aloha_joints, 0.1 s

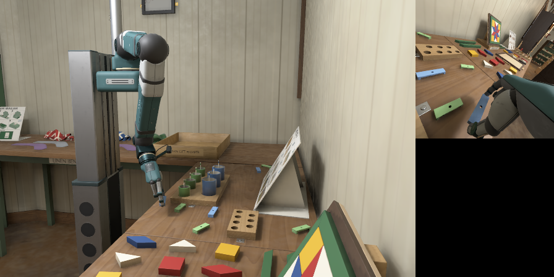R joints 58 91 122 -73 25, 249 -245 51, 26 5 -96, 23 -97 1, 45, tips 15 6 124, 15 88 125, 6 44 68. Torso joints 977. Base. Camera 534 -1296 456, -11 98 -17, 99 11 0
[1.004, 1.597, 2.122, -1.277, 0.429, 0.47, 0.015, 0.006, 0.124, 0.015, 0.088, 0.125, 0.006, 0.044, 0.068, 0.977, 0.000, 0.000, 0.000]

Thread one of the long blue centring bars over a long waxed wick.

[0.987, 1.446, 2.288, -1.292, 0.429, 0.31, 0.016, 0.019, 0.124, 0.016, 0.076, 0.125, 0.006, 0.044, 0.066, 0.977, 0.000, 0.000, 0.000]
